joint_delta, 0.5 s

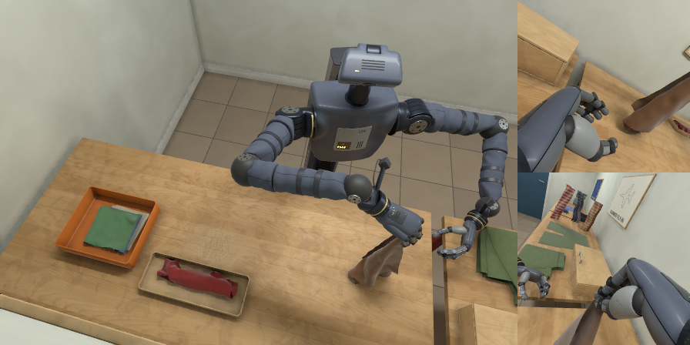R joints 113 33 -84 96 104 -47 25, 529 43 386, 4 42 -91, 64 69 35, 0, tips 14 39 125, 21 49 125, 4 48 126, -13 47 121, -28 49 109. L joints 5 80 -25 107 163 -29 -18, 480 266 116, 0 -95 -32, -100 0 0, 40, tips 15 -19 124, 21 -74 125, 4 -74 125, -12 -75 121, -27 -77 110. Torso joints 617. Base. Camera 842 -374 1219, -53 2 -85, 6 100 -1

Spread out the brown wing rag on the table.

R479501537472560467405501t503519493i499490496m500494497r500501501l500500500 L499500501500501500499499t500499500i500500500m500501500r500500500l500500500 B500500500
